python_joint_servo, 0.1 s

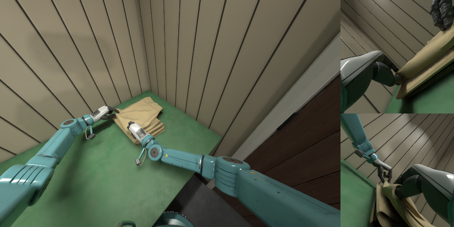R joints 48 -4 -83 62 -79 -30 123, 527 213 70, 60 56 -57, 42 39 82, 1, tips 15 36 126, 21 51 126, 6 53 127. L joints 41 33 -17 45 127 -50 -103, 650 333 62, 59 -40 -70, -52 47 -71, 0, tips 13 -41 123, 16 -58 125, 6 -45 63. Torso joints 306. Base. Head 0 45. Camera 150 0 563, 71 0 -71, 0 -100 0
right.servo_j([0.843, -0.075, -1.442, 1.078, -1.370, -0.516, 2.138])
right.gripper.move(0.001)
right.move_thumb(0.015, 0.036, 0.126)
right.move_index(0.021, 0.051, 0.126)
right.move_middle(0.006, 0.053, 0.127)
left.servo_j([0.721, 0.574, -0.294, 0.784, 2.222, -0.866, -1.799])
left.gripper.move(0.000)
left.move_thumb(0.013, -0.041, 0.123)
left.move_index(0.016, -0.058, 0.125)
left.move_middle(0.006, -0.045, 0.063)
torso.move(0.306)
base.move(0.000, 0.000, 0.000)
head.move(-0.002, 0.786)

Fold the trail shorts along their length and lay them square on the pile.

right.servo_j([0.861, -0.080, -1.483, 1.073, -1.347, -0.542, 2.150])
right.gripper.move(0.000)
right.move_thumb(0.019, 0.075, 0.107)
right.move_index(0.019, 0.030, 0.114)
right.move_middle(0.005, 0.037, 0.119)
left.servo_j([0.725, 0.578, -0.293, 0.766, 2.227, -0.891, -1.799])
left.move_thumb(0.019, -0.068, 0.110)
left.move_index(0.022, -0.028, 0.110)
head.move(-0.004, 0.786)
